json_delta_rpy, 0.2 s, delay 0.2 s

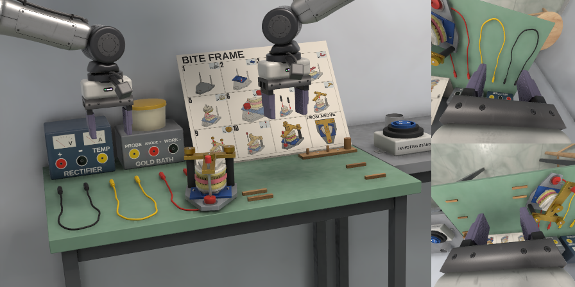R -94 -150 1039, 0 0 -100, -2 100 0, 60. L -17 200 1028, 0 2 -100, 0 100 2, 60. Base. Camera -1326 369 1337, 93 -27 -26, -30 -95 -6

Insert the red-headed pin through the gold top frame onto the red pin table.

{"done": true}
